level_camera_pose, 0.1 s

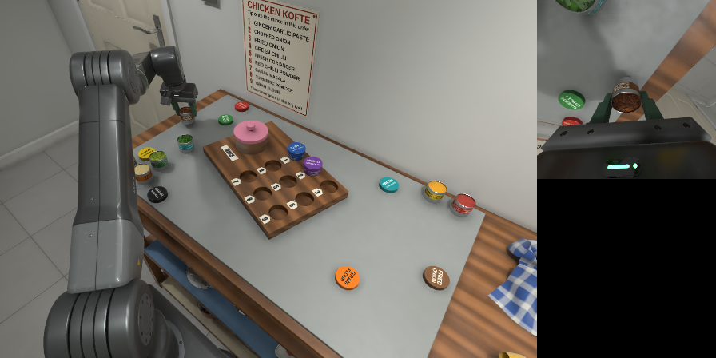R -291 636 956, 3 97 25, -99 0 11, 49. Base. Camera 701, 0 71 70, 100 0 0
R427659489503597525401500511049 B500500500

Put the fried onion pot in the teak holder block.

R427653489503597525401500511036
